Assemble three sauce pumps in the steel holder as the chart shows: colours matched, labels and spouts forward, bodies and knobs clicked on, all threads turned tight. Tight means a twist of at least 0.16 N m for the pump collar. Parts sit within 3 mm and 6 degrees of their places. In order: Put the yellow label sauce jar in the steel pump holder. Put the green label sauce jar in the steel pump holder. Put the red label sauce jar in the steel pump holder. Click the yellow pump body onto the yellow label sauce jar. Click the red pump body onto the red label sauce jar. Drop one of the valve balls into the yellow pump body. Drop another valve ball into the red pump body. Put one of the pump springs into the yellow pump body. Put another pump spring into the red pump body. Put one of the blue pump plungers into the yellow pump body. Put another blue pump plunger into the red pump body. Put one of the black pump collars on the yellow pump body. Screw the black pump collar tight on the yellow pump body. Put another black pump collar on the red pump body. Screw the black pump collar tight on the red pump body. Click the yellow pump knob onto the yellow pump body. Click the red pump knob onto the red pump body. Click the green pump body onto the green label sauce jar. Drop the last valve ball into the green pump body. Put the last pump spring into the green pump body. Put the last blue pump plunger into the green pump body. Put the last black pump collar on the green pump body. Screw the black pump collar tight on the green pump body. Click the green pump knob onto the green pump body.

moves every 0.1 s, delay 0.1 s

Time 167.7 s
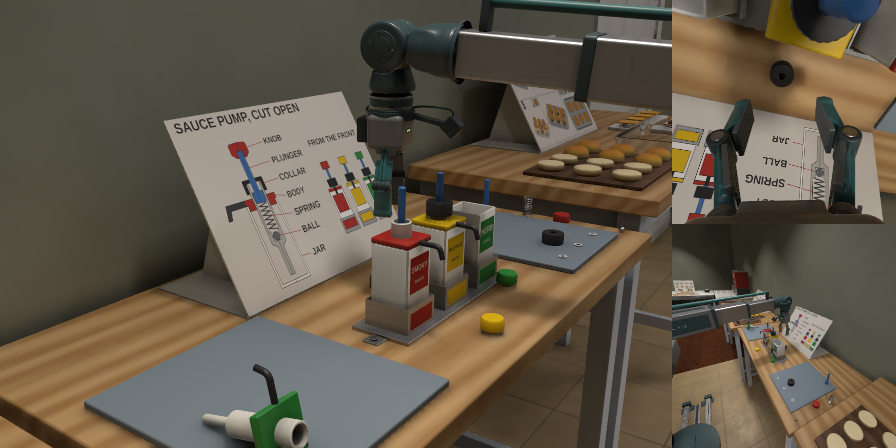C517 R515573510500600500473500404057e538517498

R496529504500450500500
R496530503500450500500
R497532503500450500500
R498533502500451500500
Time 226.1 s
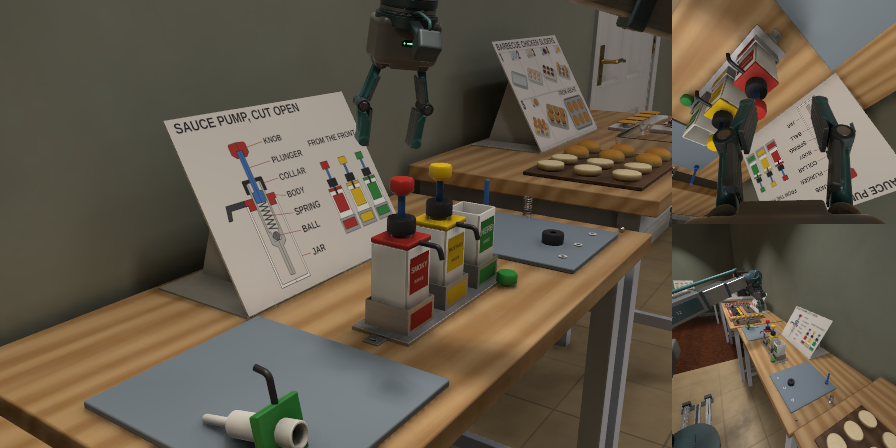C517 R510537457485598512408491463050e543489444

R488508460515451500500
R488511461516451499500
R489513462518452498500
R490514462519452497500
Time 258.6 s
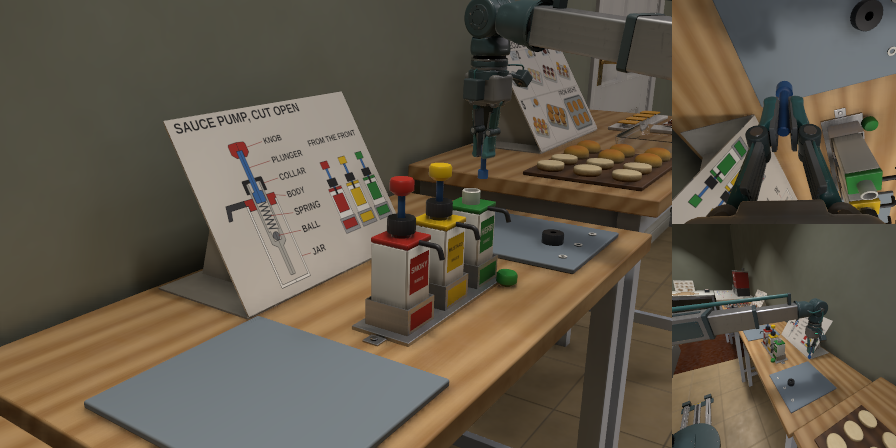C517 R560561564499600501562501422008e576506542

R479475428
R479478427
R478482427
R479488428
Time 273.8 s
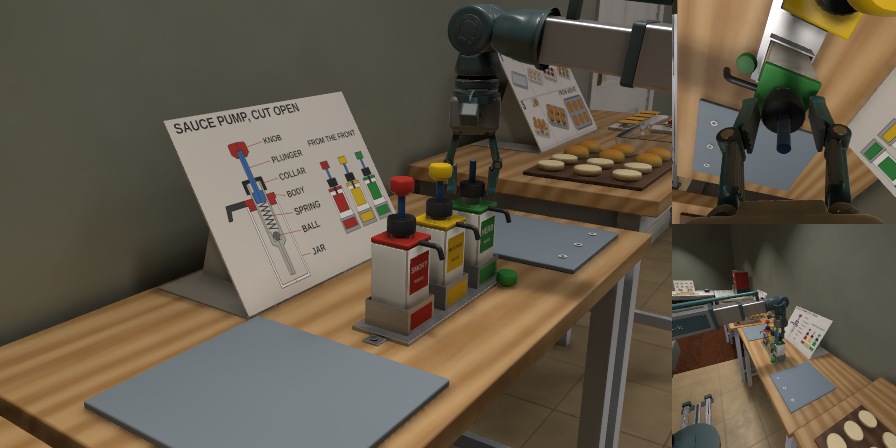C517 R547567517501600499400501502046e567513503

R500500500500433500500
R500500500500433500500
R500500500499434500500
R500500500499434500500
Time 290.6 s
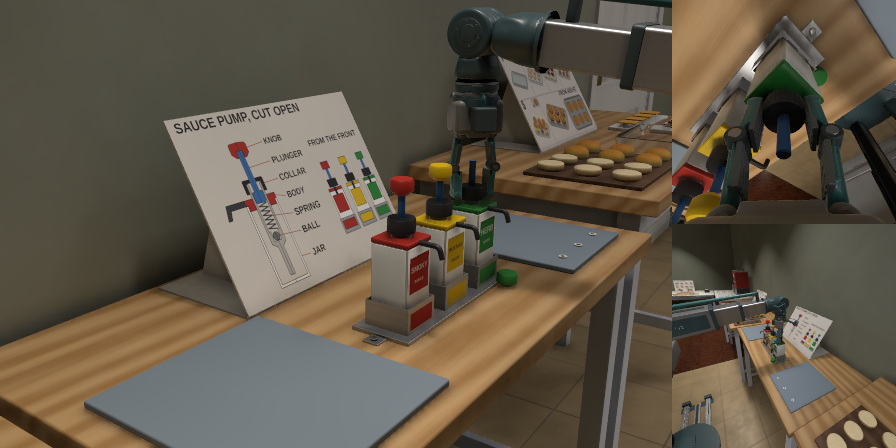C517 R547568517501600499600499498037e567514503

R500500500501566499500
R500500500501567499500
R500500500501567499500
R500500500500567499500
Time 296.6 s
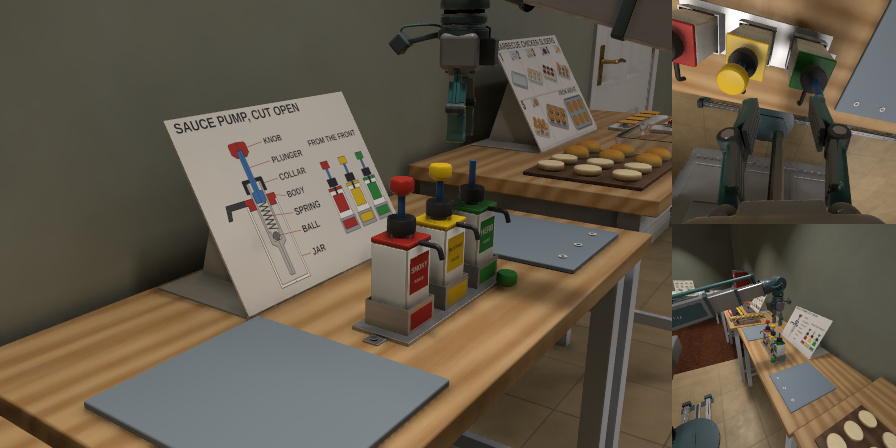C517 R539544506501600499536501593045e558493492

B501556500
B500550500
B500540500
B500526500
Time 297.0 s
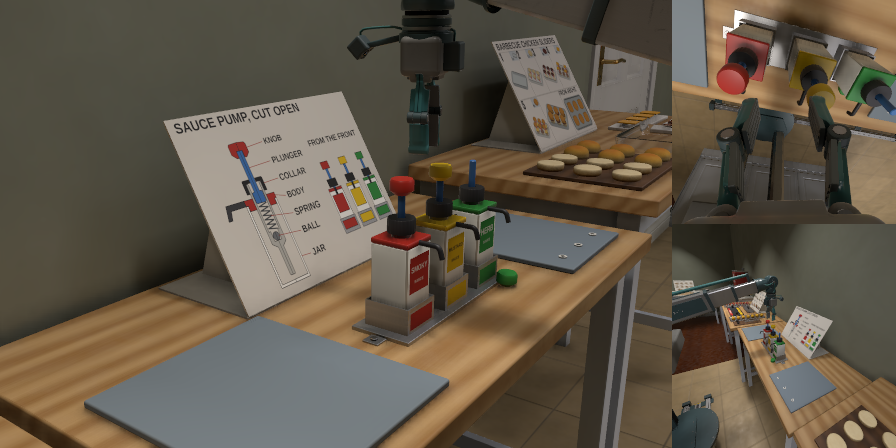C517 R523544484501600499536500593045e541493469

B500511500
hold
R501500501
hold
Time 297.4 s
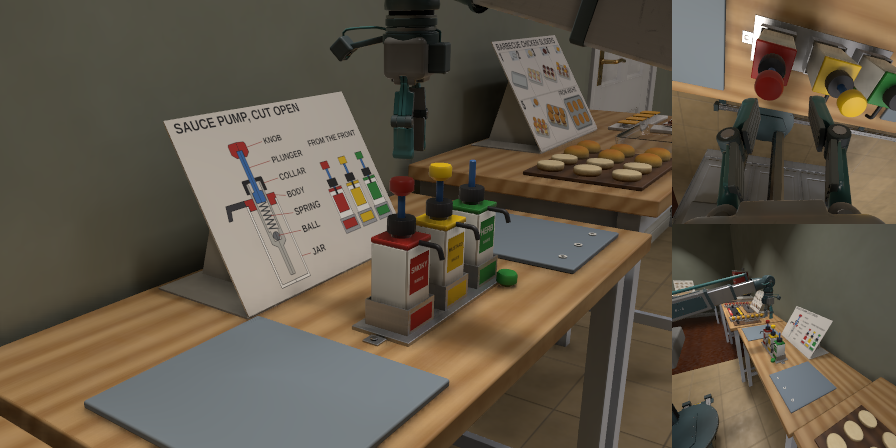C517 R520544481501600499536500593045e539493467

hold
hold
hold
R508491502501490502500
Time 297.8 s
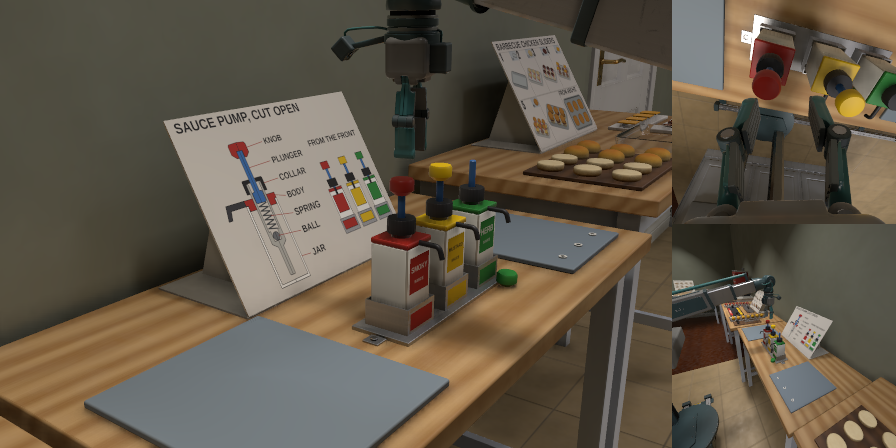C517 R520544481501600499536500593045e539493467

R518484504502479503500
R532484507504467505500
R542490509505460506504
R546499511506455507500
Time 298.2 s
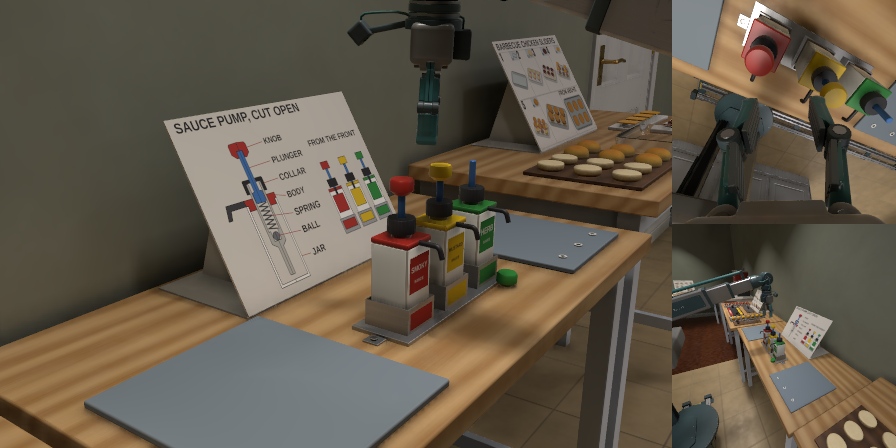C517 R527539482496600502509498600045e546490467

R546504513508453506500
R543509514509453506500
R541512514511453505500
R539515515512453504500
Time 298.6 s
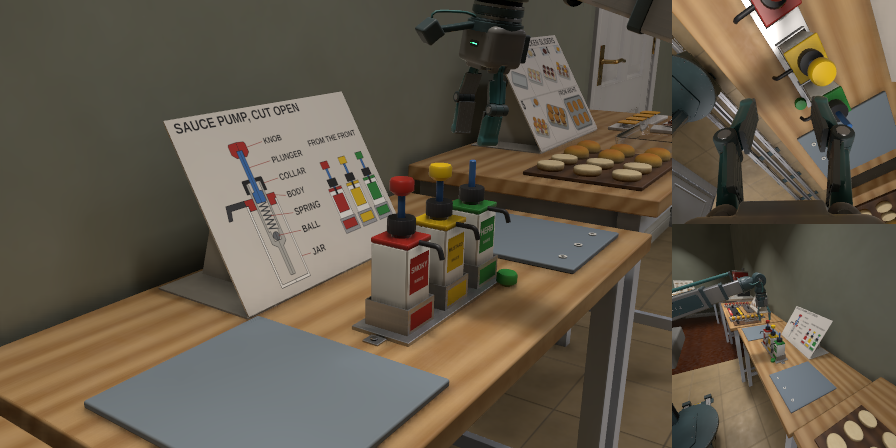C517 R545542488484599507448486584049e571493467

R536517516513453503500
R533519517514454503500
R531521517515454502500
R530524518517454502500
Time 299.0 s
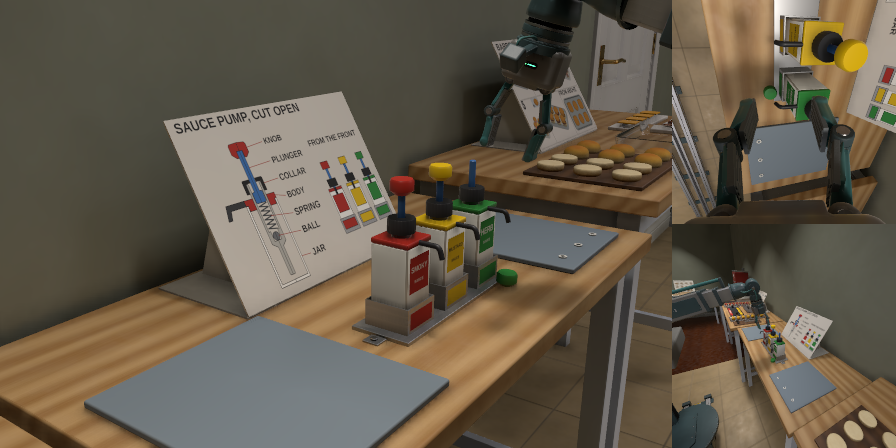C517 R557548494475596511412472539049e587500469

R527527518518455501500
R524530519519455501500
R521532519520456500500
R518535518521456500500
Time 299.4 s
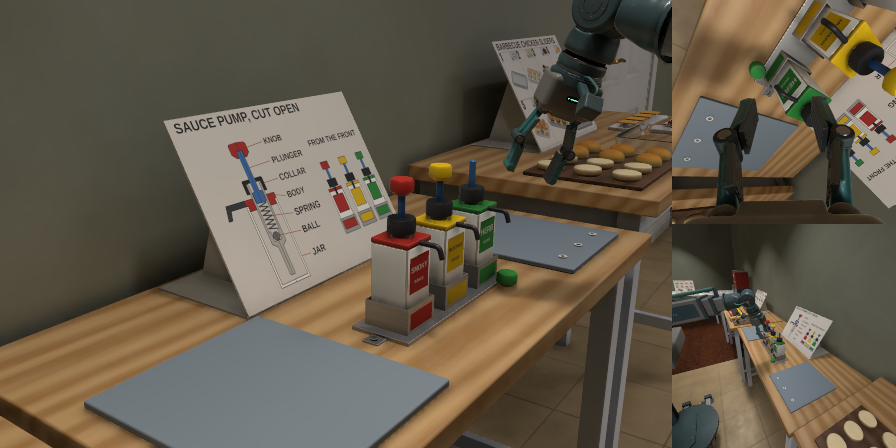C517 R566559501465592516407468480049e599511471

R514539517523457499500
R509543516524458499500
R504546515524459498500
R498550513524461498500
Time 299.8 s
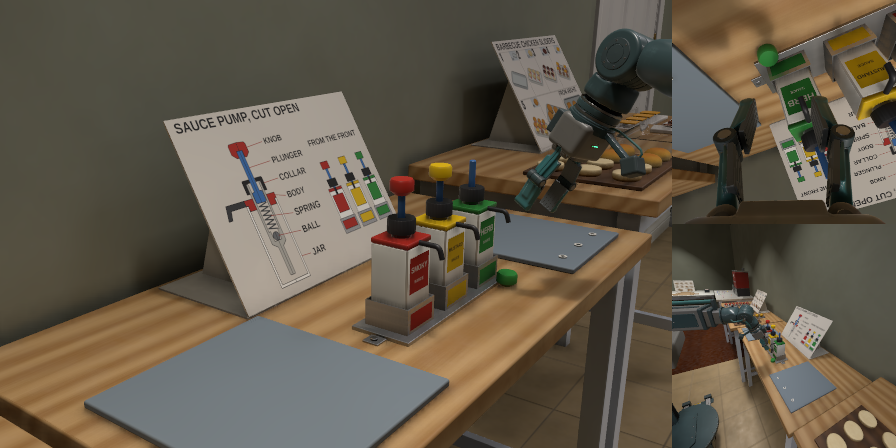C517 R570572506457588520428479434049e606521473

R493552511522466497500
R491547508515478498500
R492537505
R495522503
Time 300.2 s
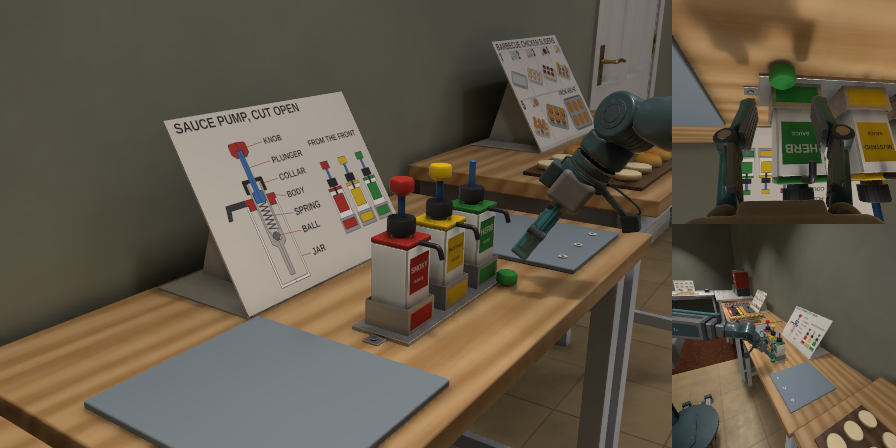C517 R567591510450584523458500409050e607540475

hold
hold
hold
R495507502
R491513504500499500500
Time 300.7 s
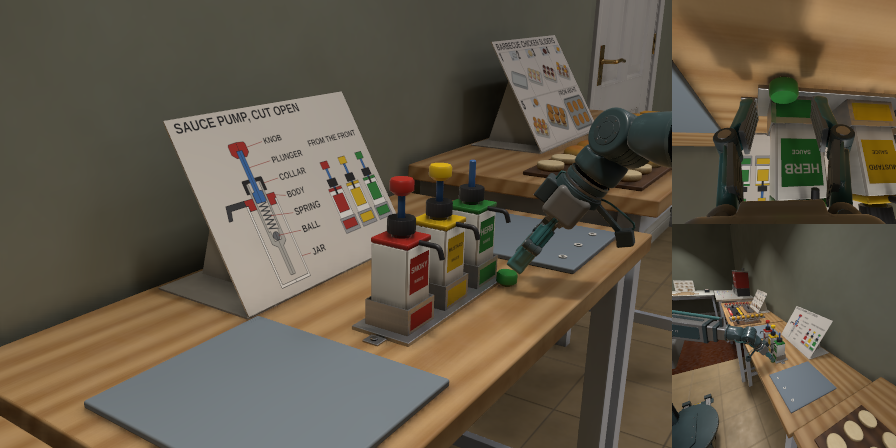C517 R567594511450584523458500409050e606543476

R489517505
R490515505
R493512503
R495508502
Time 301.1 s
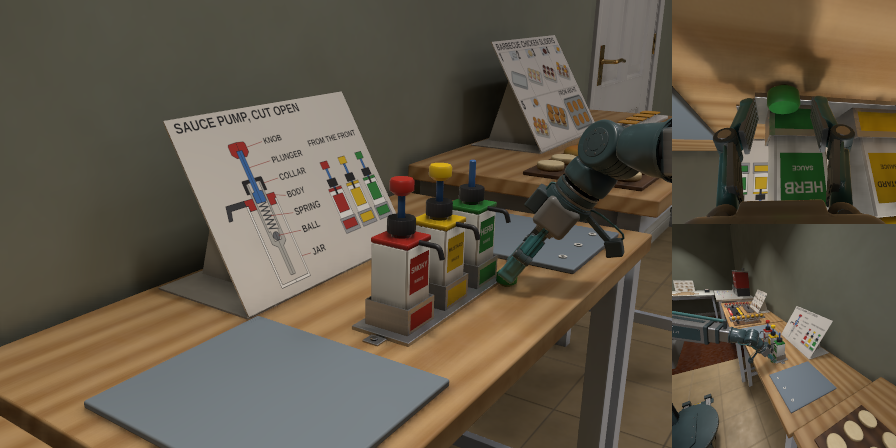C517 R563599512450584523459500409050e603547478

R498504501
hold
hold
R500500500500500500460
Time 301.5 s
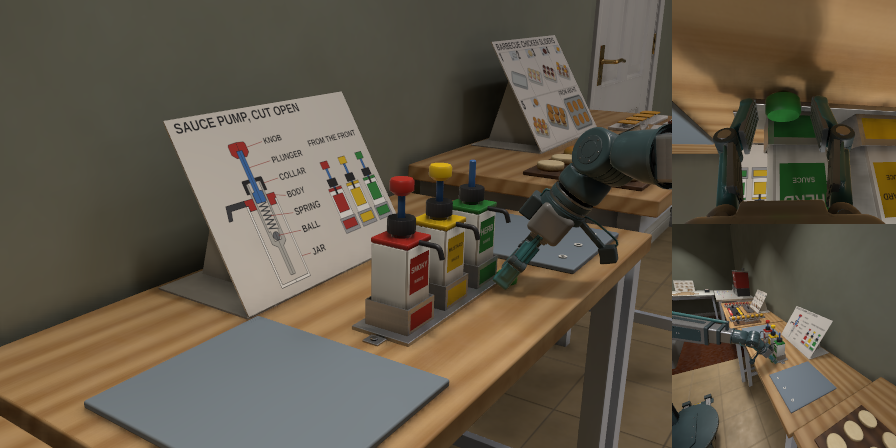C517 R562601513450584523459500409050e602548478

R500500500500500500460
R500500500500500500460
R500500500500500500460
hold
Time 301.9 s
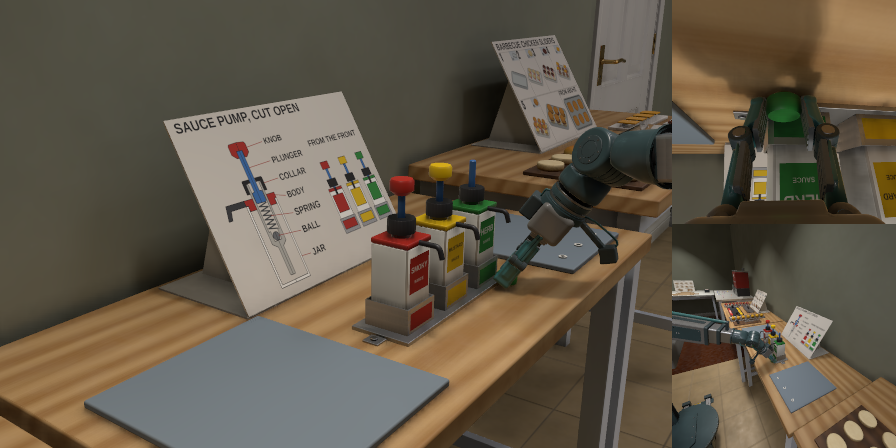C517 R562601513450584523459500409031e602548478

hold
hold
hold
R508487497
R516472493
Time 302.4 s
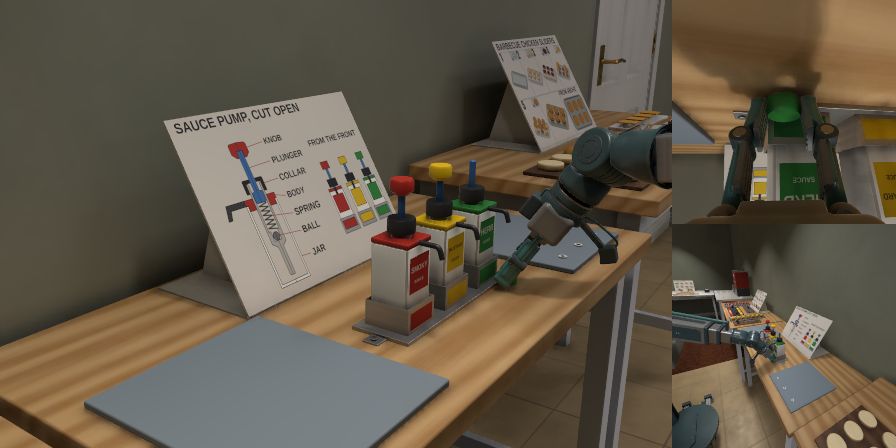C517 R562600513450584523459500409030e603547478

R522452489
R522440488500500499500
R511431492499500498500
R497428499499501498500
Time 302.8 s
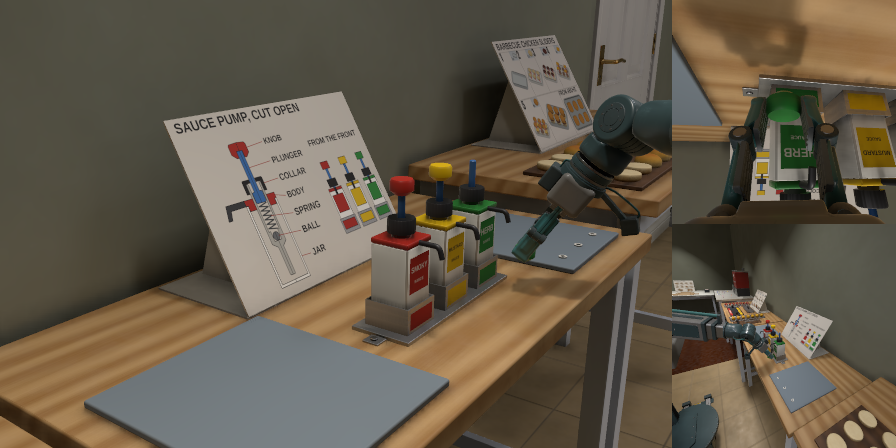C517 R569583509451584523459500409030e609531474

R480430506499500498500
R468433511499500498500
R459438515499500498500
R454443517499500498500
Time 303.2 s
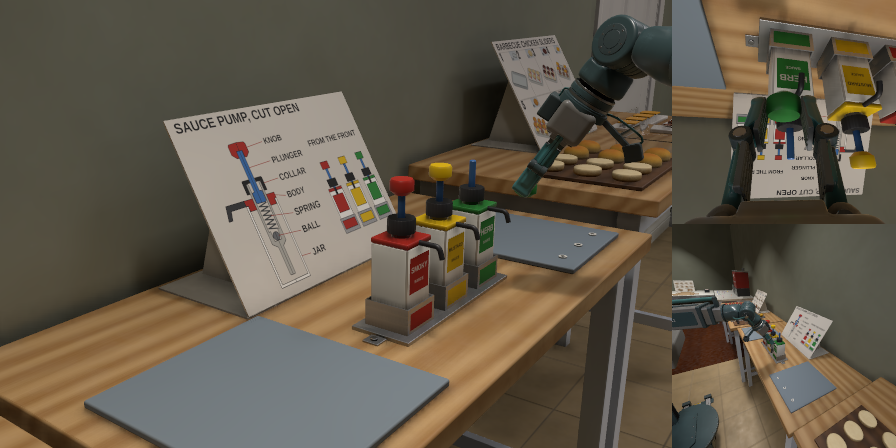C517 R563558511454586522458500409030e600511478

R457456516499500499500
R464470514
R478485509499500500500
hold
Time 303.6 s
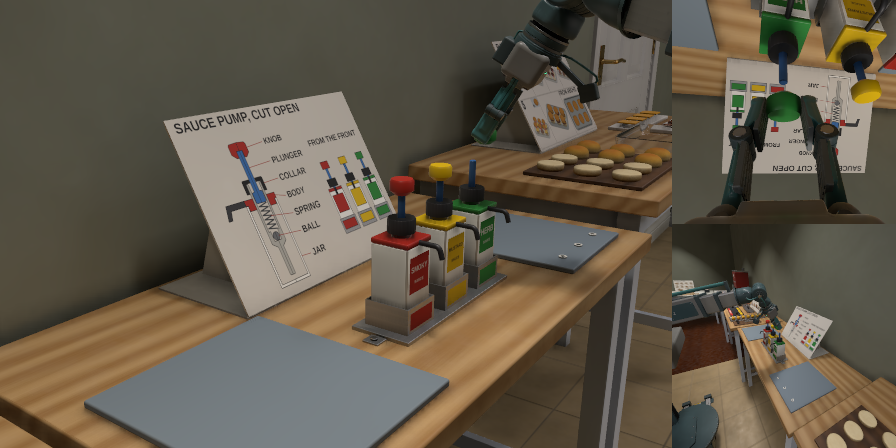C517 R549543516455587521458500409030e587499484

R497498501
hold
hold
R502513500
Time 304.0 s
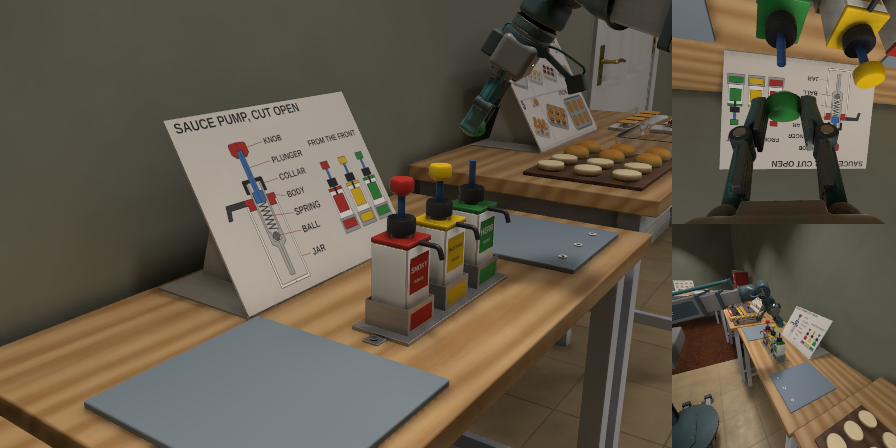C517 R547542516455587520458500409030e586499485

R504525499501500500500
R503526500
R499518501
R498512501
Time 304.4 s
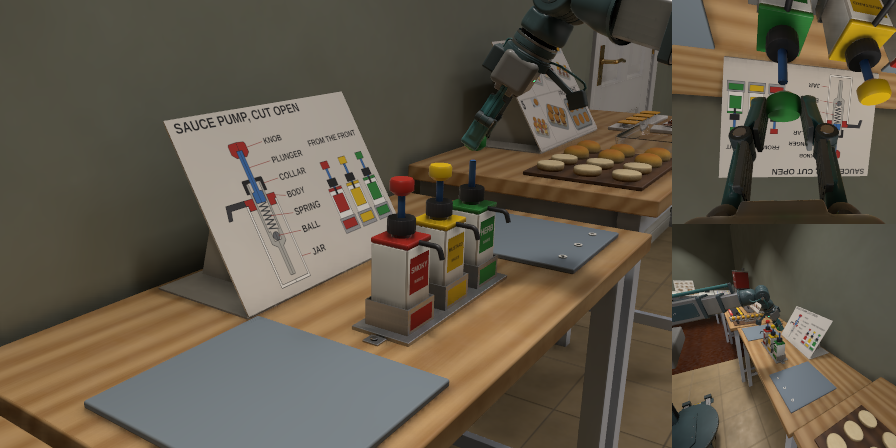C517 R548550516455587521458500409030e587506484

R498510501
hold
R500503500
hold
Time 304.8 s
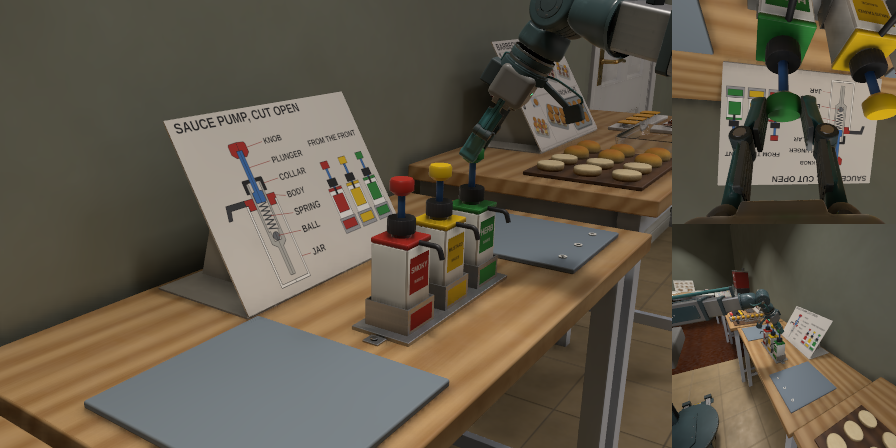C517 R547553517455587521458500409030e587508484

hold
R500505500
R500510500
R500511500
R501509500
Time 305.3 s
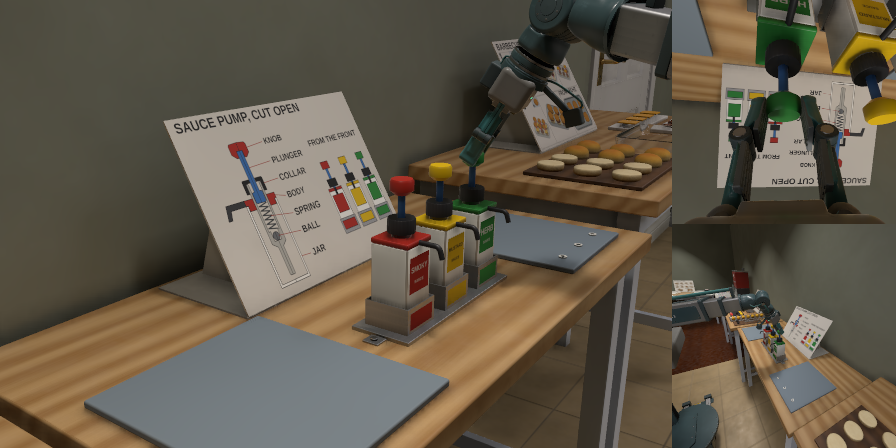C517 R547554517455587521458500409030e587509484

R500510501
R499508501
R499502500
R499495500
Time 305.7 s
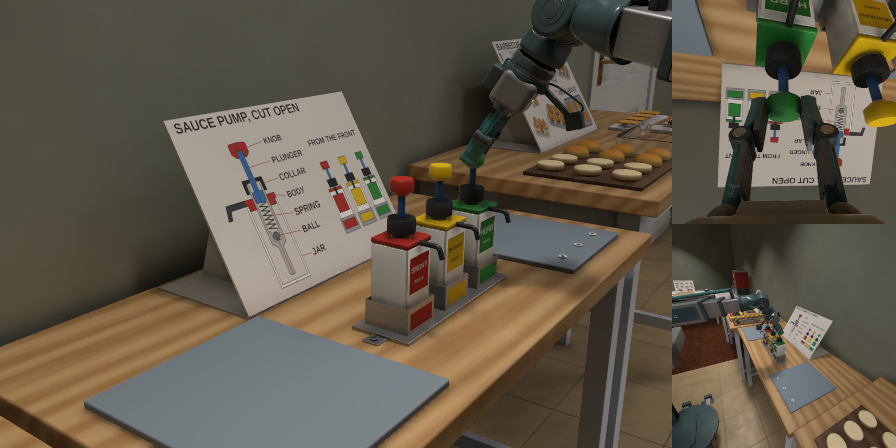C517 R548554517454586522458500409030e587510484

R500490500
R500485500
R500487500
R500492500
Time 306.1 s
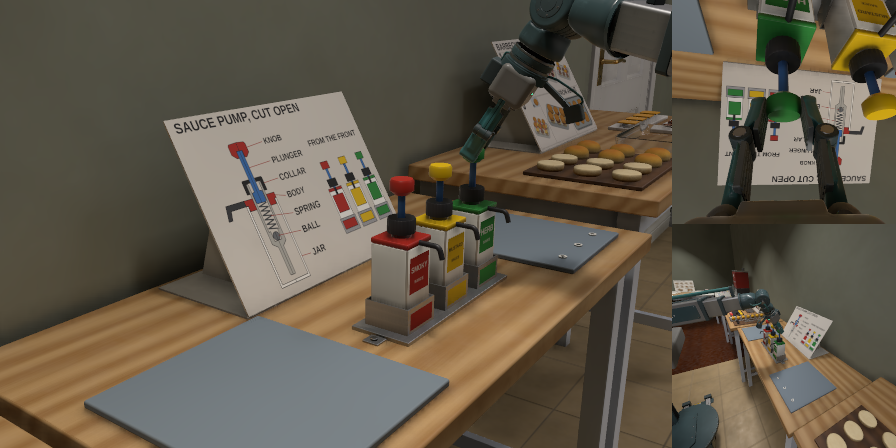C517 R548551517455587521458501409030e587506484

R500496500
R500497500
hold
hold
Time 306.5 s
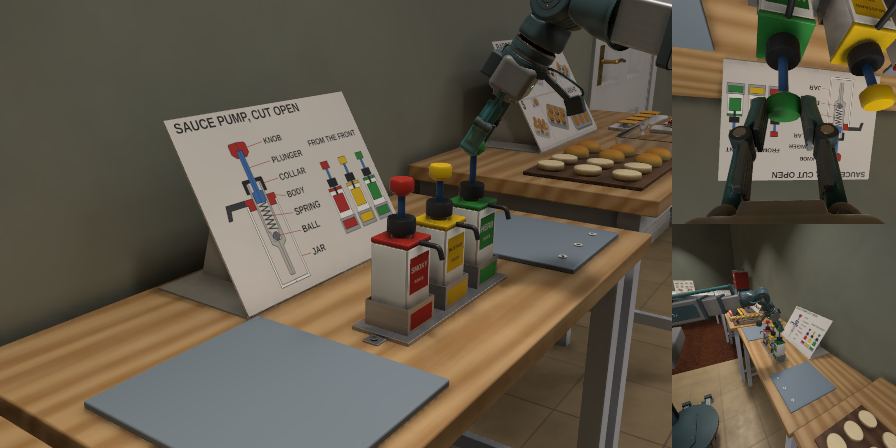C517 R547550517455587521458500409030e587505484

hold
R500506500
R500512500
R500514500
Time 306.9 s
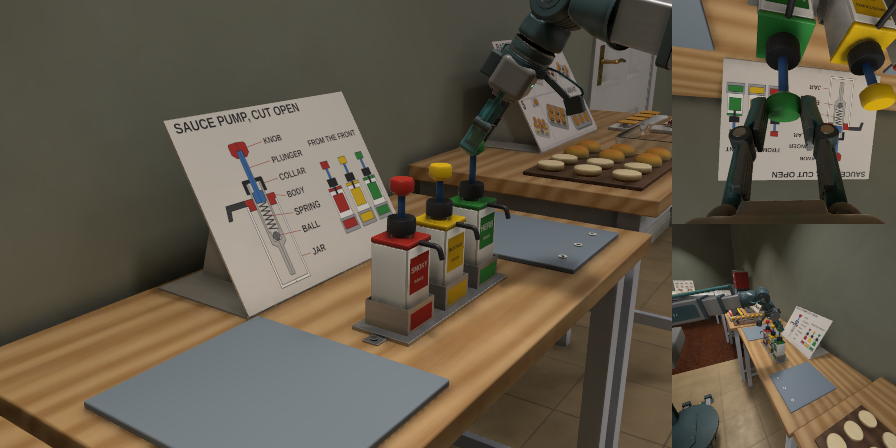C517 R547551517455587521458500409030e587507484

R501511500500500500515
R501507500
hold
hold
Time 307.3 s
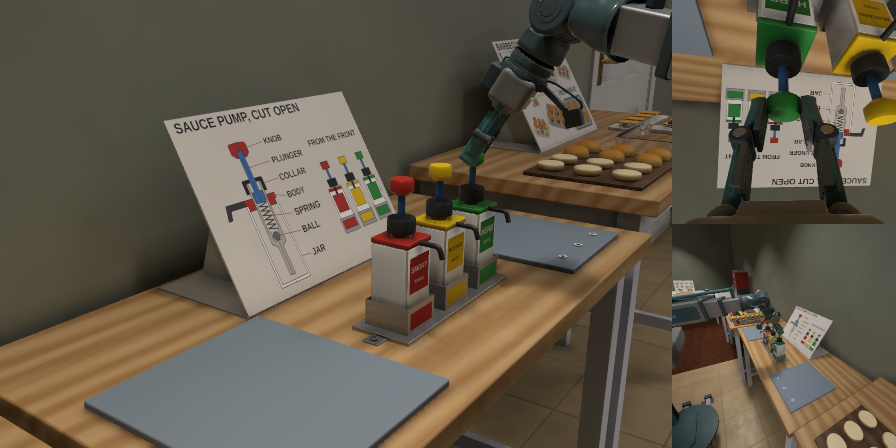C517 R548554517455587521458500409036e587509484

hold
hold
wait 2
R507485496
R513470494500500500540
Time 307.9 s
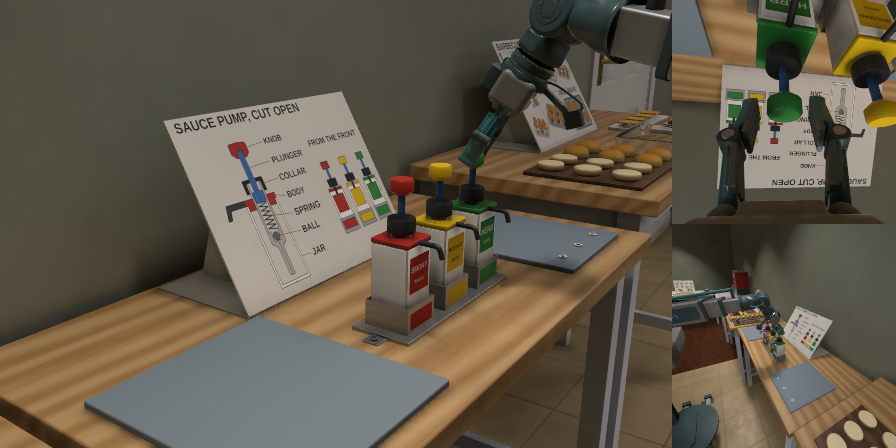C517 R548554517455587521458500409045e587508484

R508459496500500500540
R497459501500500500540
R490466505500500500540
R490475504499500500540
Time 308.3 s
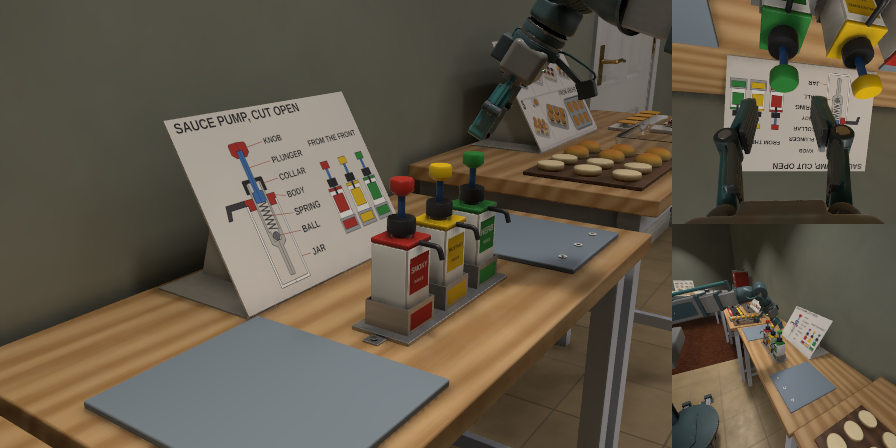C517 R549541516455587521458501409059e588496484

R495486502500500500530
hold
hold
hold
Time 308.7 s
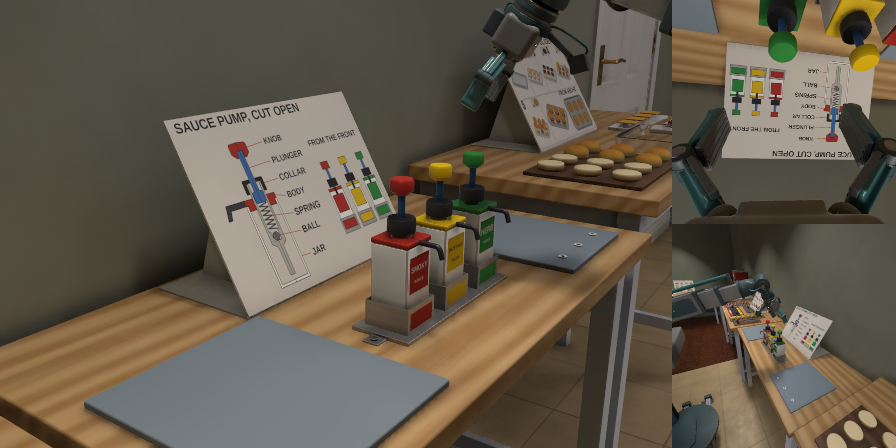C517 R547536517455587521458501409096e586493485

hold
hold
hold
hold
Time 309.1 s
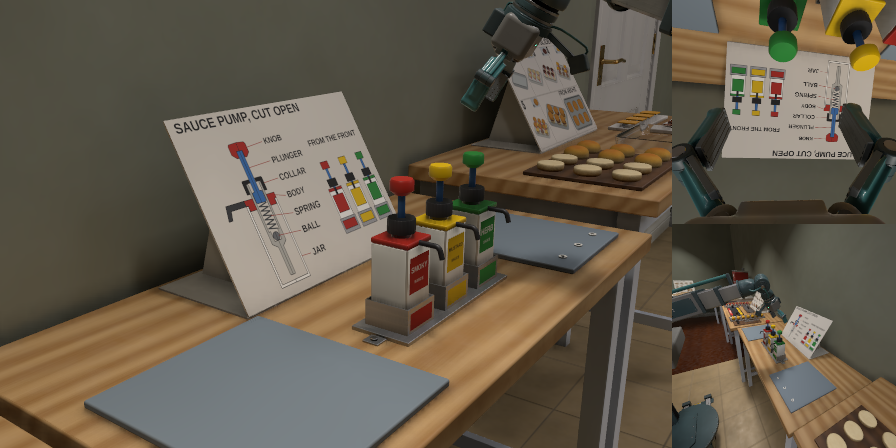C517 R547536517455587521458501409096e587493485

hold
hold
hold
hold
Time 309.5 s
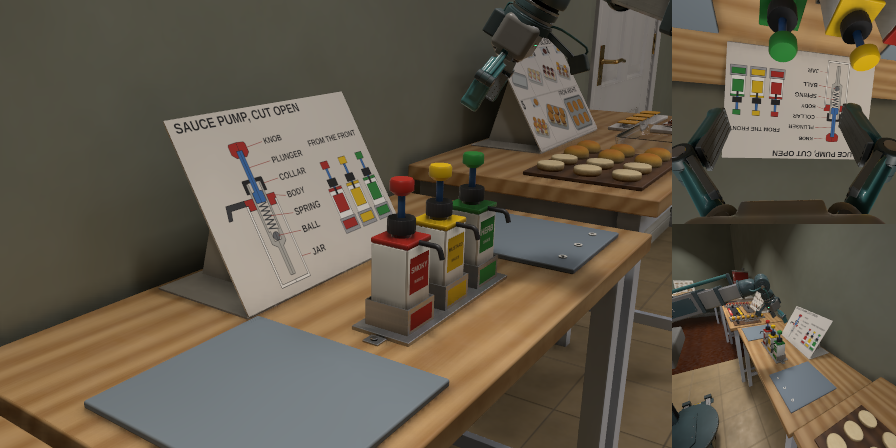C517 R548536517455587521458501409096e587493485

done
